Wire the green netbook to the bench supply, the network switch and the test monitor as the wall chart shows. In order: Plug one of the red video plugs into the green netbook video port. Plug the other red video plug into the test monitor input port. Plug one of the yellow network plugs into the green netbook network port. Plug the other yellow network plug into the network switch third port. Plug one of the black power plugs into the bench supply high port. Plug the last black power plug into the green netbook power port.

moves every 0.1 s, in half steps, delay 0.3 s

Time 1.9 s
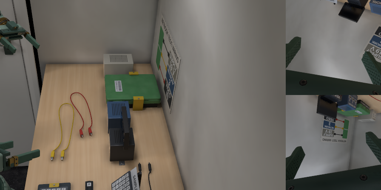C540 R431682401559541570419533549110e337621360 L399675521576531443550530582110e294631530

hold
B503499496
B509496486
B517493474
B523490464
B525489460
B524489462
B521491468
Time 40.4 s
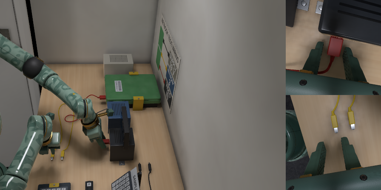C540 R429747452497595530599500511028e415701364 L480758476536593506514501401036e404694517

R500504508 L486464498
R500508516 L482456498498500500500
R502514528500502500500 L482466504496502502500
R504520536500504500500 L482480510492506502500e494502536
R504518530500504500500 L474482520484510502500
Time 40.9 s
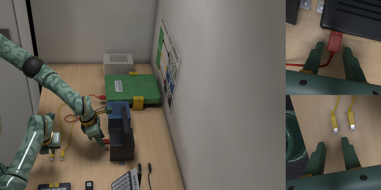C540 R430748452497595530599500511028e416702365 L478754476536593506514501401036e403695519

R502512520 L462474530478516504500
R500504510 L452468534474520506500
L450466536470520504497
L448466536470520504500
L448464536470522506500
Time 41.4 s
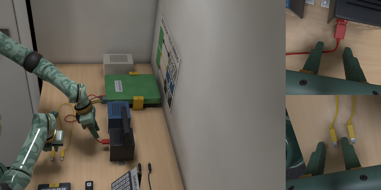C540 R431752460497595530600500509028e416705372 L472746480534594492506490401036e399697532

L448464536470522506500
L448462538470522504500
L448462538470522504500
L450464536470520506500
L452464534472520506500
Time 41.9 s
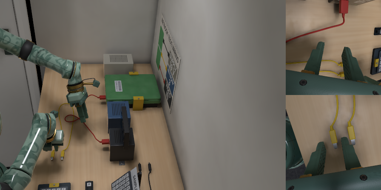C540 R431752460497595530600500509028e416705373 L458737490526588461488463408033e385696554

L454466532474518504500
L466474524480514502500
L480486514488508502500
R500500500 L492494506494504502500
hold
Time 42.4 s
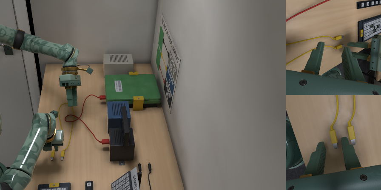C540 R430752460497595531600500509028e416705373 L444727499514576436474440424033e372692567

hold
R500512500
R500526498
R498542498
R498550498
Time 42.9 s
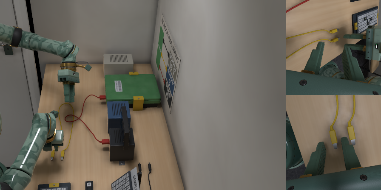C540 R431752460497595530600500509028e416705373 L441725501510572431472436429033e370691569

R498544498
R500532498
R500516498
hold
R500500498
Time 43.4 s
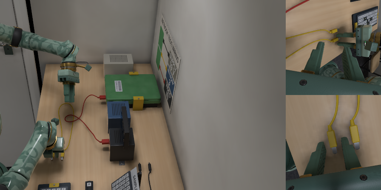C540 R430763460497595530600500509028e412708373 L441725501510572431472436429033e370691569

hold
R500500500500500500471
hold
hold
hold
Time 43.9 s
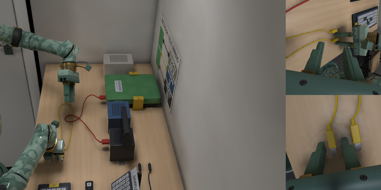C540 R430765459497595530600500509026e411708373 L441725501510572431472436429033e370691569

R498498500
R498490500
R500478500e500500498
R502464504502496498500
R504454508504492494500
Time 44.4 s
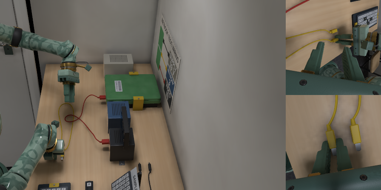C540 R430765459497595530600500509011e411708373 L442725501510572431472436429033e370691569

R510458516508486490500
R514468524512478484500
R514476530514474480500
R514478532516472480500
R516478532516470480500
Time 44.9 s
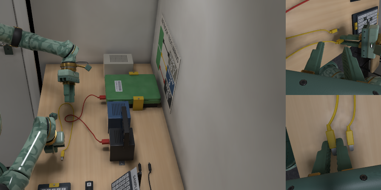C540 R432755462500594535598494517011e414707373 L441725501510572431472436429033e370691569

R518480530516470480500
R516480532516472480500
R514478532516472480500
R514476530516472478500
R514478530518472478500
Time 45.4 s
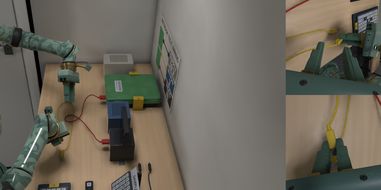C540 R436749471506587548587472541011e416705374 L442725501510572431472436429033e370691569

R514480530518472480500
R514478532516472480500
R514476532516472480500
R512478530516472480500
R512478530516472480500
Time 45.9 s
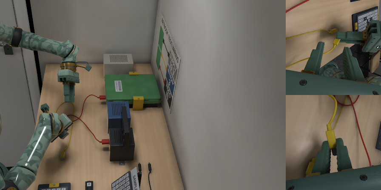C540 R440744479507577563566449555011e419704374 L442725501510572431472436429033e370691569

R512478530516472480500
R512478528516472480500
R510480526514474482500
R508484520510482486500
R504490512506488492500
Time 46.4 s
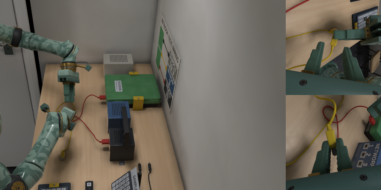C540 R444738488502566575538430561011e423701377 L442725501510572431472436429033e370691569

R500496504502494496500
R500498500
hold
hold
hold
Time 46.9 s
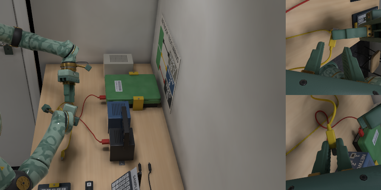C540 R446735492498562579524424560011e427698379 L442725501510572431472436429033e370691569

L496508494
L494518486500502500500
L490530474498502498500
L490540468498502498500
L494540466
L498534470
L500522476
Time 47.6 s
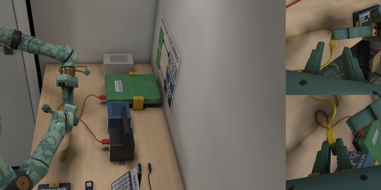C540 R446735492498562579524424560011e427698379 L440730497510571431471435430033e370693567

L500514486
L500506494
hold
hold
hold
